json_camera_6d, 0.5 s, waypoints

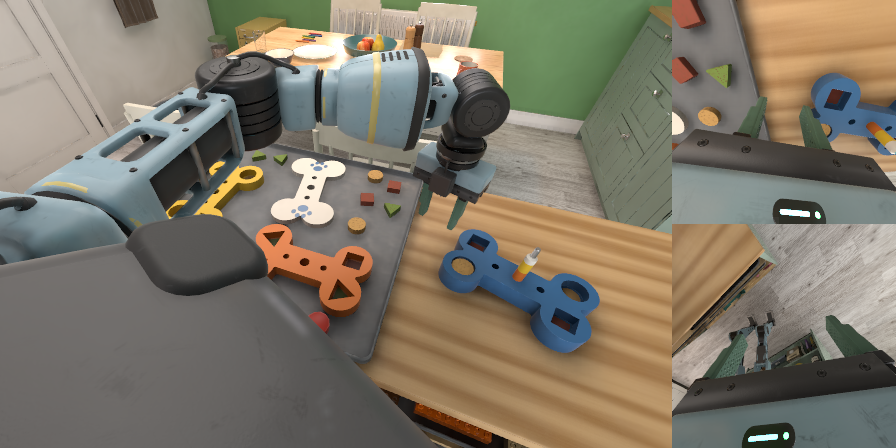R 454 263 69, 0 69 72, 70 51 -50, 110. L 187 -17 564, 0 70 72, 76 47 -46, 47. Base. Head 46 46. Camera 463, 0 -70 -72
{"right": {"position": [0.454, 0.263, 0.069], "rotation": [0.715, -0.506, 0.481, 0.699, 0.515, -0.497], "gripper": 0.110}, "left": {"position": [0.187, -0.017, 0.564], "rotation": [0.656, -0.541, 0.527, 0.755, 0.469, -0.459], "gripper": 0.047}, "base": [0.000, 0.000, 0.000], "head": [0.798, 0.801]}

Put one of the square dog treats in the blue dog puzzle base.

{"right": {"position": [0.454, 0.263, 0.069], "rotation": [0.715, -0.506, 0.481, 0.699, 0.515, -0.497], "gripper": 0.110}, "left": {"position": [0.137, -0.113, 0.669], "rotation": [0.284, -0.691, 0.665, 0.959, 0.202, -0.200], "gripper": 0.047}, "base": [0.000, 0.000, 0.000], "head": [0.797, 0.801]}
